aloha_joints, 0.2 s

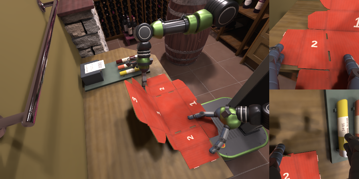R joints 4 22 72 29 -85 82, 645 -230 874, 20 -20 -96, -3 -98 19, 126, tips 0 -75 145, 12 74 147, -12 74 147. L joints -7 -20 95 66 -34 30, 496 135 839, 85 5 -52, 2 -100 -6, 126, tips 0 76 145, 12 -74 147, -12 -75 146. Torso joints 710. Base. Camera 750 266 1410, -8 -61 -78, -95 28 -12
[-0.119, -0.356, 1.657, 1.157, -0.601, 0.517, 1.00, 0.000, 0.076, 0.145, 0.012, -0.074, 0.147, -0.012, -0.075, 0.146, 0.066, 0.381, 1.255, 0.515, -1.488, 1.439, 1.00, 0.000, -0.075, 0.145, 0.012, 0.074, 0.147, -0.012, 0.074, 0.147, 0.710, 0.000, 0.000, 0.000]

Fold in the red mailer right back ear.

[-0.127, -0.348, 1.640, 1.134, -0.588, 0.536, 0.93, 0.000, 0.068, 0.148, 0.012, -0.074, 0.147, -0.012, -0.066, 0.149, 0.082, 0.236, 1.459, 0.566, -1.503, 1.420, 1.00, 0.000, -0.076, 0.145, 0.012, 0.074, 0.147, -0.012, 0.074, 0.147, 0.709, 0.000, 0.000, 0.000]
